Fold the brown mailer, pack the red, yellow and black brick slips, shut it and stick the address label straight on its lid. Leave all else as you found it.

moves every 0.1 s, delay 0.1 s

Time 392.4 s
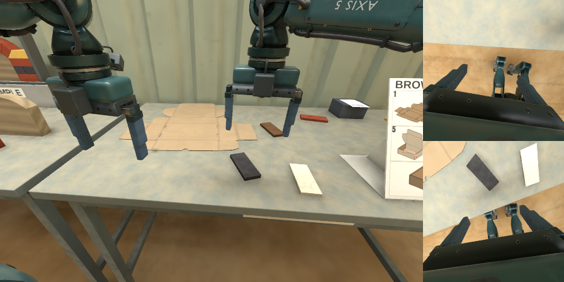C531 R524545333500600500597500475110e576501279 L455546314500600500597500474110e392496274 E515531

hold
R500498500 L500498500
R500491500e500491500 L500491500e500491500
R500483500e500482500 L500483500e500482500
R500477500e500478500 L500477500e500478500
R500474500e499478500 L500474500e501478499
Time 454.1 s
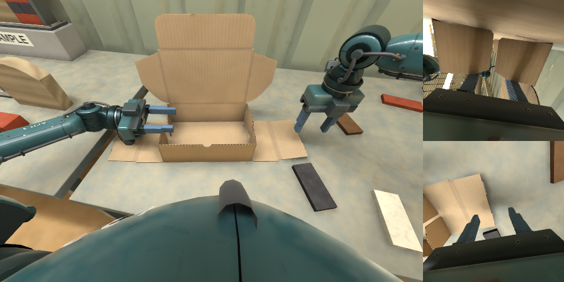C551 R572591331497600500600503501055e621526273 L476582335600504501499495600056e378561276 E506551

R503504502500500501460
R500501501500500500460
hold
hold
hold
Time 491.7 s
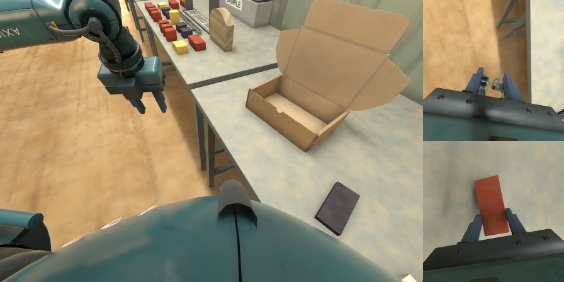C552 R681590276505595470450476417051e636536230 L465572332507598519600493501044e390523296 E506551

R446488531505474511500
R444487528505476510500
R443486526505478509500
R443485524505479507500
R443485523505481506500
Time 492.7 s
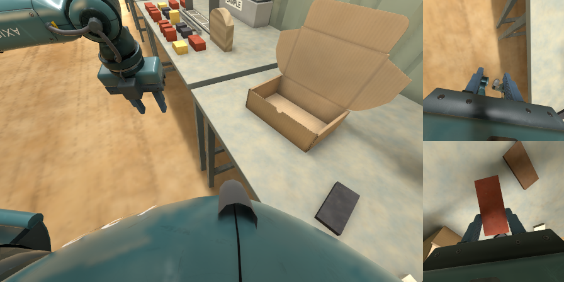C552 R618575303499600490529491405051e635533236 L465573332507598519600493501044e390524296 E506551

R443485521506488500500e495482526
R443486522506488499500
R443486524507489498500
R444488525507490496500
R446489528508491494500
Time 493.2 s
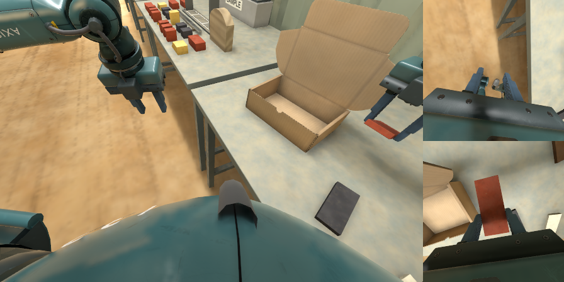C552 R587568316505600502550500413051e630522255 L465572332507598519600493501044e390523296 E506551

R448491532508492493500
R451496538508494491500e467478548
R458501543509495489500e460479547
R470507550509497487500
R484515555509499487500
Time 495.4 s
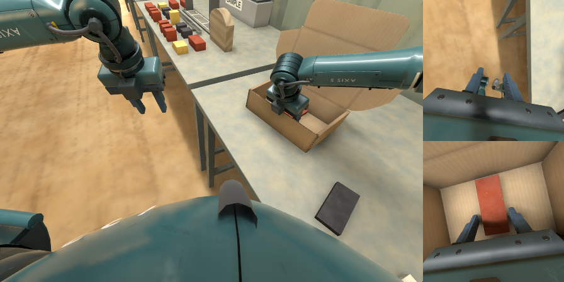C552 R564600356537589527559500419066e598525295 L465572332507598519600493501044e390523296 E506551

R499455500
R498446500500498500500
R493442498501489503500
R487443495504480506500
R484445493507473507500
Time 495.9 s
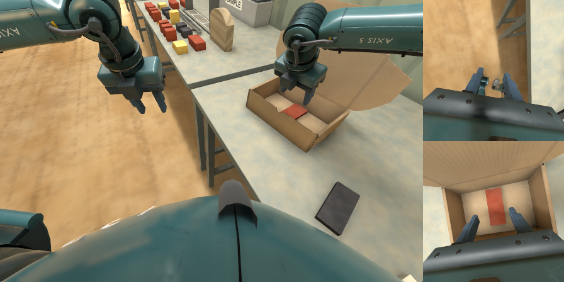C552 R562573356530590533568504426066e603513288 L465572332507598519600493501044e390523296 E506551

R482445492509469506500
R481444490510470502500
R482444488512474499500e513485478
R485445485511480495500e506481481
R488445484510486491500
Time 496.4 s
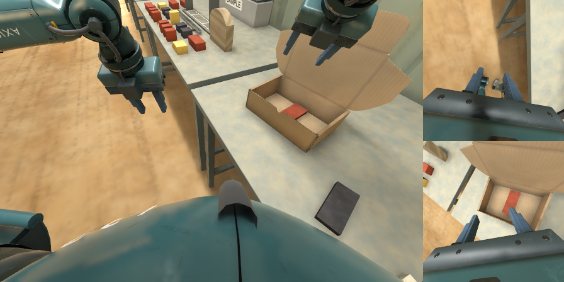C552 R552542350502581558595516473066e612505275 L465573332507598519600493501044e390524296 E506551

R490445484509491490500
R491446485508494490500
R493455488505496492500
R495467491503498494500
R498483495502499496500
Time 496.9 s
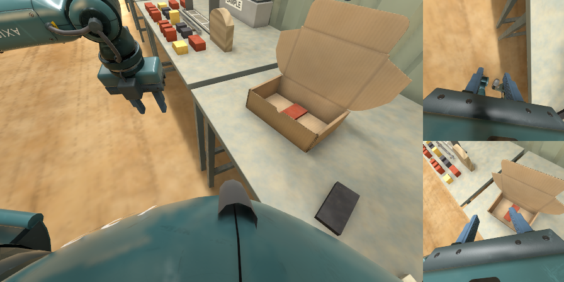C552 R547514342506572569599502489066e608494271 L465572332507598519600493501044e390523296 E506551

hold
hold
R500500500
hold
B494498499
B485494496
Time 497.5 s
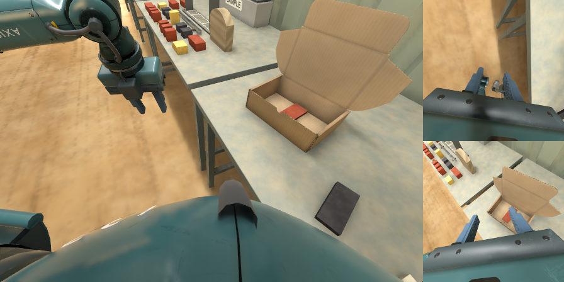C552 R547511341508571570599499489066e608493269 L465572332507598519600493501044e390523295 E506551

B474489493
R501499498 B464485490
B455481488
B449479487
B445477486
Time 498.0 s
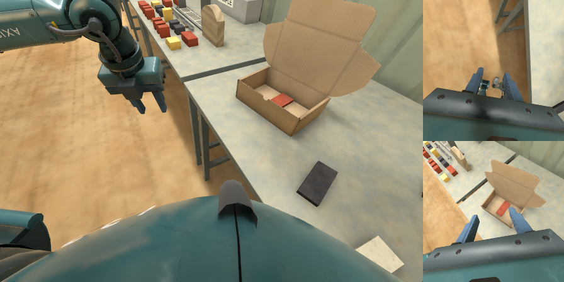C552 R547511341508571570599499489066e609493266 L465573332507598519600493501044e392523293 E506551

B442477485
B441476484
B442477485
B445478486
B451480487
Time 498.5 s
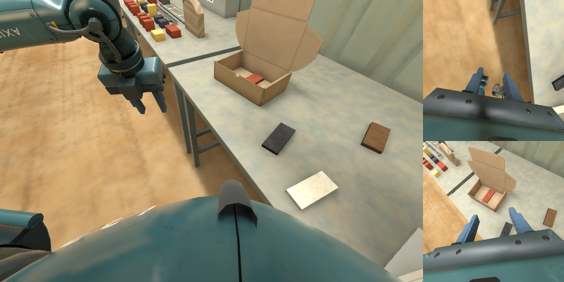C551 R547511341508571570599500489066e608494267 L465572332507598519600493501044e391523294 E506551

B458482489
B467486491
B476490493
B486495496
B495497499
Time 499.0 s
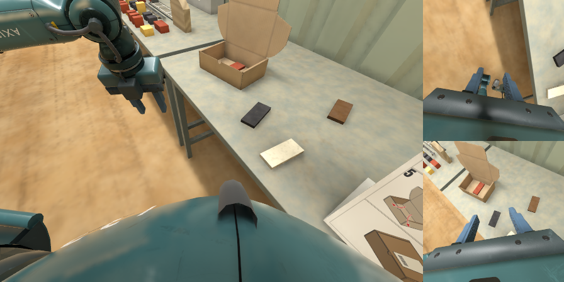C551 R547511341508570571599500490066e607494270 L465572332507598519600493501044e390523296 E506551

B496494499
B492488496
B485481493
B481474492
B478470491
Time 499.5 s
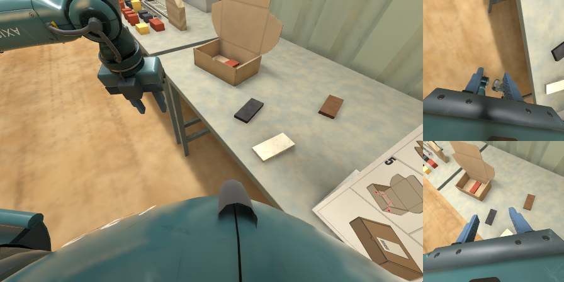C552 R547511341508571570599499489066e609493269 L465572332507598519600493501044e392523295 E506551

B476469490
B476469490
B478470491
B481474492
B485480494
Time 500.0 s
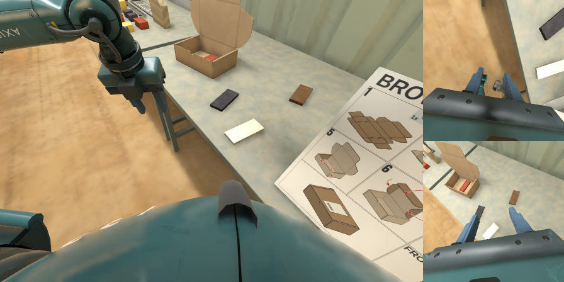C552 R547511341508571570599500489066e609494269 L465572332507598519600493501044e391523296 E506551

B490487496
B495494498
hold
B500500500
B499499500
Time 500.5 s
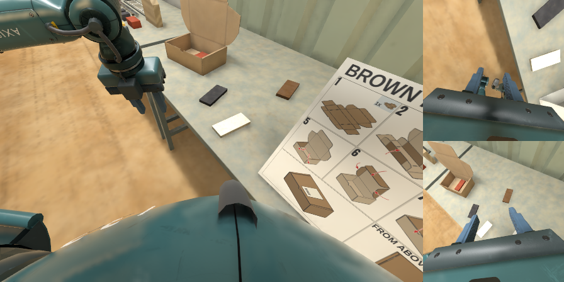C552 R547511341508571570599500489066e607494270 L465572332507598519600493501044e390523296 E506551

B498497499
B498496499
B497496499
B497496499
B496495498
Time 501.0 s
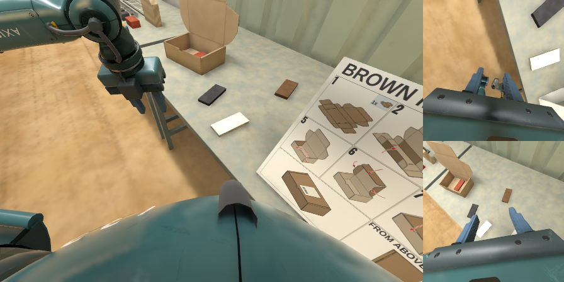C552 R547511341508571570599499489066e608493270 L465572332507598519600493501044e390523296 E506551

B496494498
B496494498
B495493498
B494493498
B494493498
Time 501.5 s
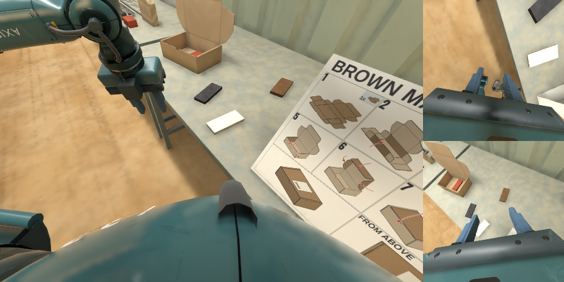C552 R547511341508571570599499489066e608493270 L465572332507598519600493501044e391523296 E506551

B495492497
B495492497
B494492497
B493492498
B494491498
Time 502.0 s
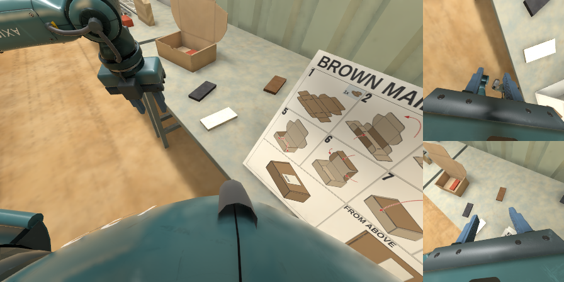C552 R547511341508571570599500489066e608493270 L465572332507598519600493501044e391523296 E506551

B494491497
B494492497
B494492498
B494492498
B494492497
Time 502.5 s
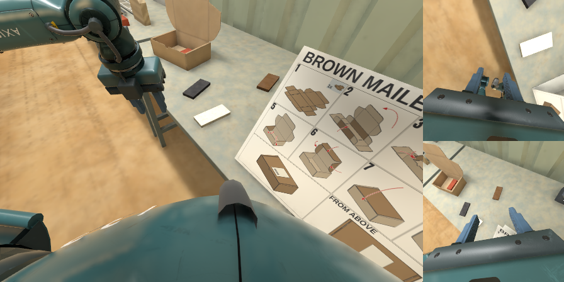C552 R547511341508571570599499489066e608494270 L465572332507598519600493501044e391523296 E506551

B494492497
B495493498
B495493498
B495494498
B496494498
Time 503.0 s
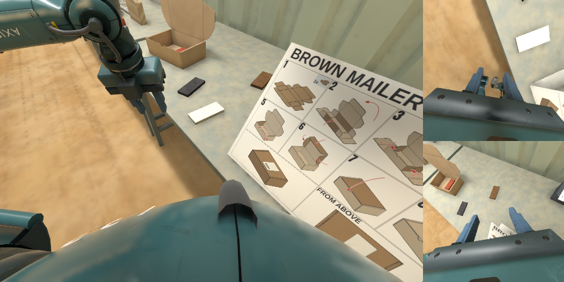C552 R547511341508571570599499489066e608494270 L465572332507598519600493501044e391523296 E506551

B497495498
B497496499
B497496499
B497497499
B498497499
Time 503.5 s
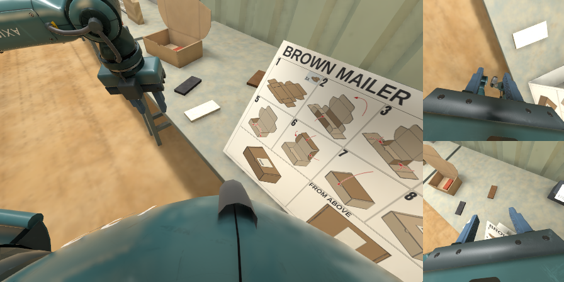C552 R547511341508571570599499489066e607494270 L465572332507598519600493501044e390523296 E506551

hold
B499499500
hold
hold
hold
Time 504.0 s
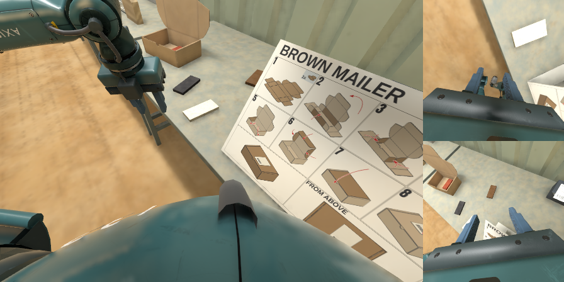C552 R547511341508571570599500489066e607494270 L465572332507598519600493501044e390523296 E506551

hold
hold
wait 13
R502500499500500500510
R512498493501502501500
R526495486503505502500
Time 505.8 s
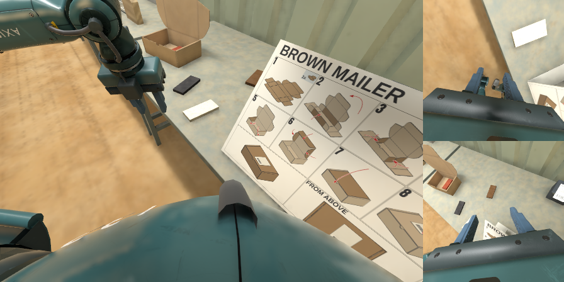C552 R549511340508570571599500488076e609494269 L465572332507598519600493501044e390523296 E506551

R540493479505507503500
R550494475505509505500
R555496474506511506500
R556498476507512506500e530527460
R557502479507513508500
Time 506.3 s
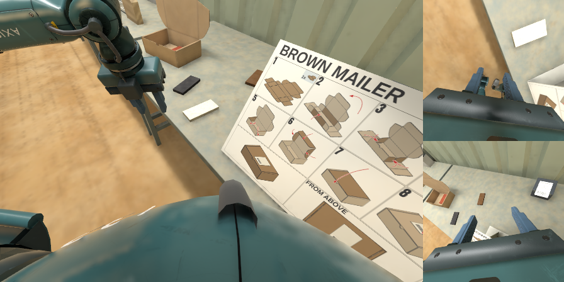C552 R576508327515563576595512471076e626506250 L465573332507598519600493501044e390523296 E506551

R557506482507514509500
R558512486507515511500
R557517489507516513500
R555523493506518515500
R554528497504519518500
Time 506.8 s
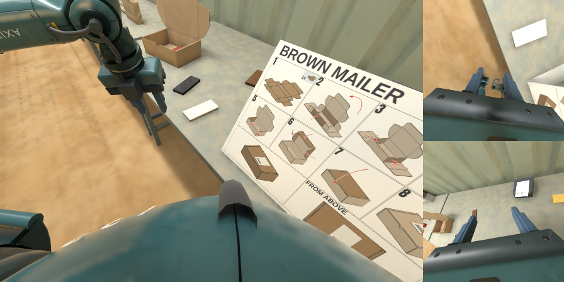C552 R608516319525557579577538448076e635528230 L465573332507598519600493501044e390524296 E506551

R550533501502520520500
R548538502501521521500
R545542503498522522500
R543544503495523523500
R541546502493525524500
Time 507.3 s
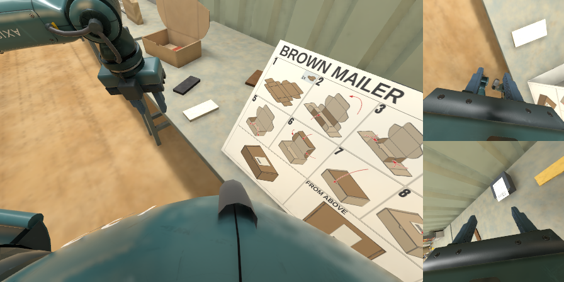C552 R635537321528569566528560425076e635538222 L465573332507598519600493501044e390524296 E506551

R539546501491525523500
R539547499489526523500
R539547496487527522500
R539545492485526521500
R540543489484526520500
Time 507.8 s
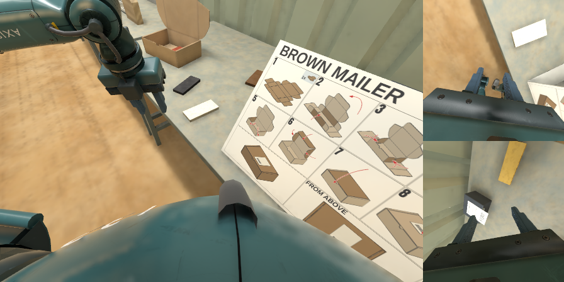C552 R657563319518592535463539416076e636535229 L465573332507598519600493501044e390524296 E506551

R539540486483525517500e498487530 Le501500500
R538536485483524514500
R534526485486520510500
R526521486488515508500
R516512491493509504500
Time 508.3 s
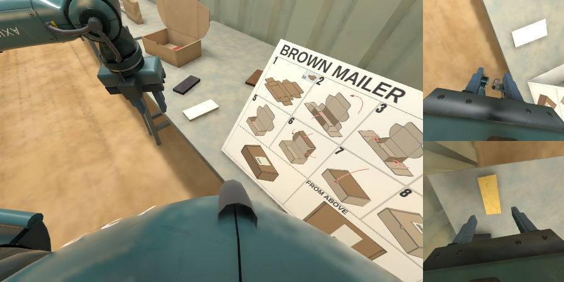C552 R676581311500600502425502434076e633530248 L465572332507598519600493501044e390523296 E506551

R506504498
hold
hold
R501509501
R503520502
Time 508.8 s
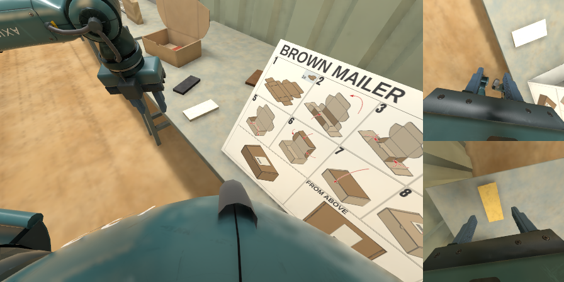C552 R678584311500600500423500436076e633530250 L465572332507598519600493501044e390523296 E506551

R504529503
R504534504500499500500
R502530503
R501523501500500500486
R500515500
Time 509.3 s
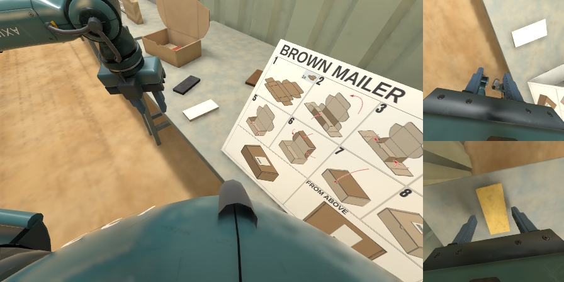C552 R679600312500600500424500435071e632535254 L465572332507598519600493501044e390523296 E506551

R500509500500500500471
R500504500
R500502500
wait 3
R500500500
R500495500
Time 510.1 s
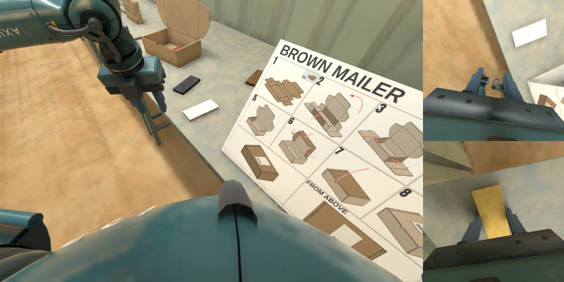C552 R679602312500600500424500435051e632536255 L465572332507598519600493501044e390523296 E506551

R500488500
R499474500
R499464500
R500475500
R500492500
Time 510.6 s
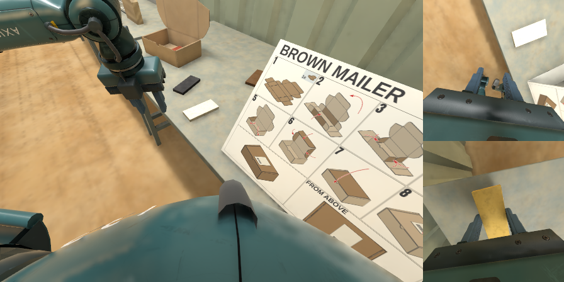C552 R679590312500600500424500435051e632532253 L465572332507598519600493501044e390523296 E506551

hold
hold
R490490500504496501500
R478478502508491501500
R468467503511486501500
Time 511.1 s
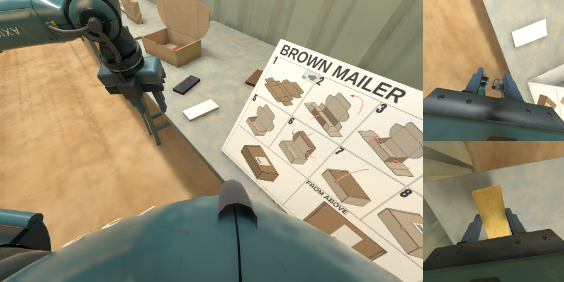C552 R674585312499600506428504430051e634532246 L465572332507598519600493501044e390523296 E506551

R460460505513484502500
R458456506514483501500
R458455506514483500500
R458454507514483499500
R459454507514484499500
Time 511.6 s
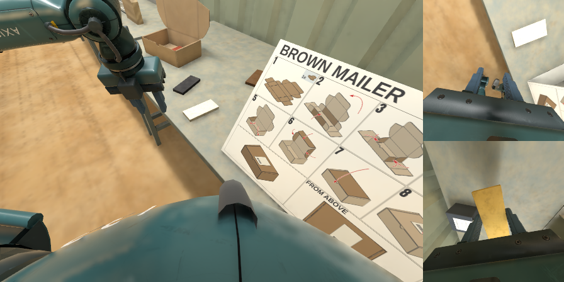C552 R652561315494595530454524415051e636534230 L465572332507598519600493501044e390523296 E506551

R459454508514484498500
R459454509514484496500
R459453510514485495500
R460453510514486494500
R460454510513486493500
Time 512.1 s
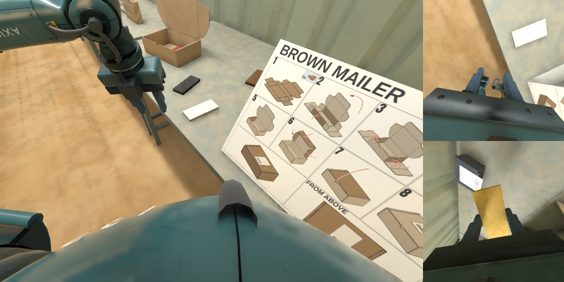C552 R629536320490585552482550415051e635532229 L465572332507598519600493501044e390523296 E506551

R460455510513486492500e498485510
R460455510512486491500e497479512
R460455510512486490500
R459456512511487488500
R459457512511487487500
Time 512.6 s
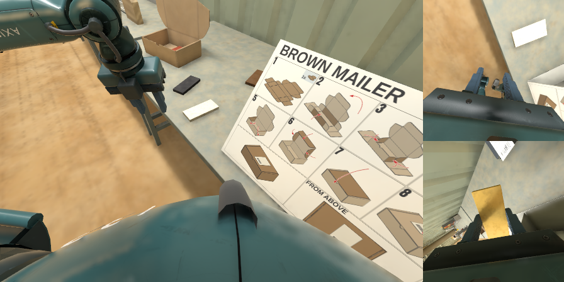C552 R607511326489573568515568429051e633521237 L465572332507598519600493501044e390523296 E506551

R457458512510487485500
R456460513509487484500
R454464514508486481500e482465522
R453468514507485479500
R449476514505483475500
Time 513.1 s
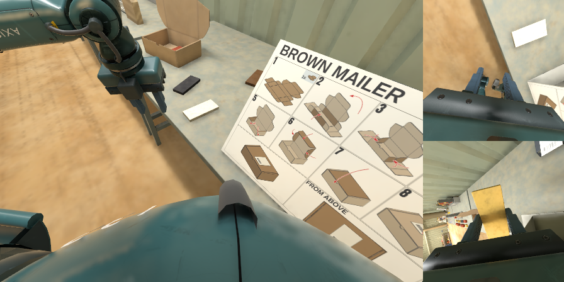C552 R581490333493564576556566449051e625503250 L465572332507598519600493501044e390523296 E506551

R447487515502482472500
R448505514499481470500
R452522512497480469500e475482522
R460537508495482472500e481490519
R468544505495485476500e486497517
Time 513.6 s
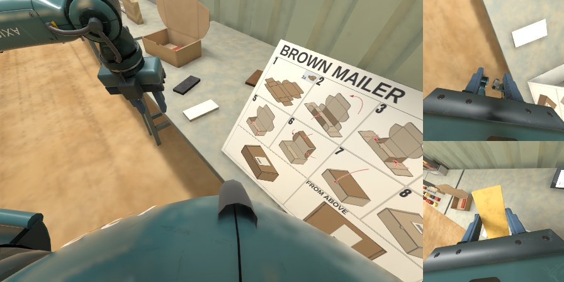C552 R554496340504568573595520477051e610492264 L465573332507598519600493501044e390523296 E506551

R478542503495488483500e491501514
R486532501496492489500
R494517499498496494500
R498505500
hold
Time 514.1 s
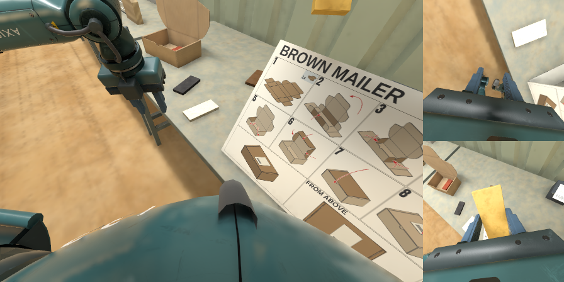C552 R547511341508571570599499489051e607492269 L465573332507598519600493501044e390523296 E506551

hold
hold
B501501499
B501503499
B502505498
B503506496
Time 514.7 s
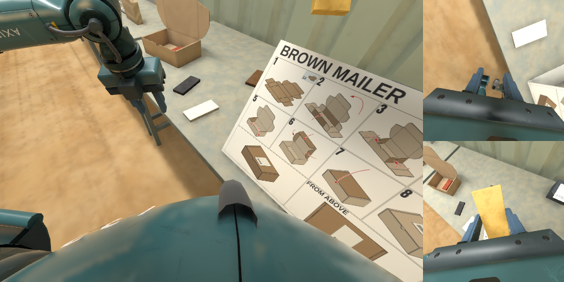C552 R547511341508571570599500489051e607492269 L465573332507598519600493501044e390523296 E506551

B505508495
B506510495
B507512494
B507514492
B508516491
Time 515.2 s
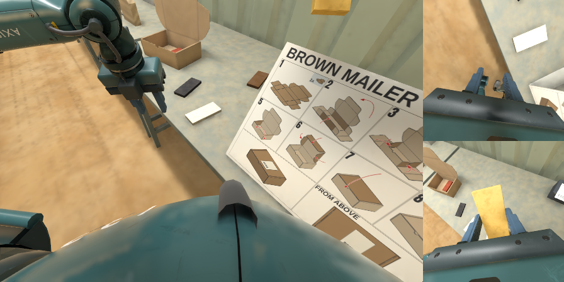C552 R547511341508571570599500489051e607492269 L465573332507598519600493501044e390523296 E506551

B509517491
B510519490
B511520489
B512522488
B513524487
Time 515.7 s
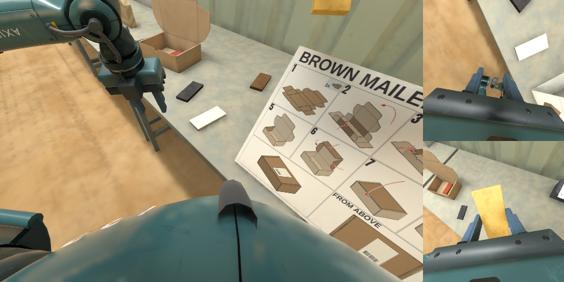C552 R547511341508571570599500489051e607492269 L465573332507598519600493501044e390523296 E506551

B514525486
B514526486
B515527485
B516529484
B517531484
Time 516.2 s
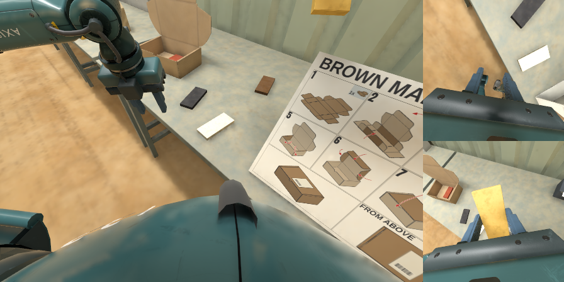C552 R547511341508571570599500489051e607492269 L465573332507598519600493501044e390523296 E506551

B517532483
B518532482
B518533481
B519534481
B519536481
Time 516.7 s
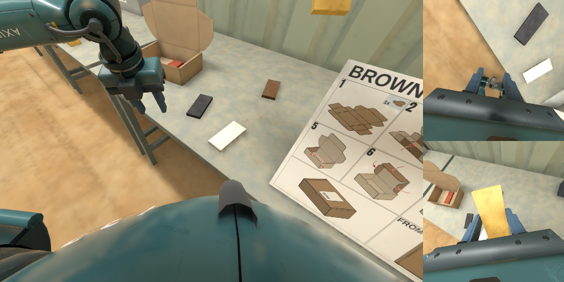C552 R547511341508571570599500489051e607492269 L465573332507598519600493501044e390523296 E506551

B520536481
B520537480
B521537479
B521538479
B521539479
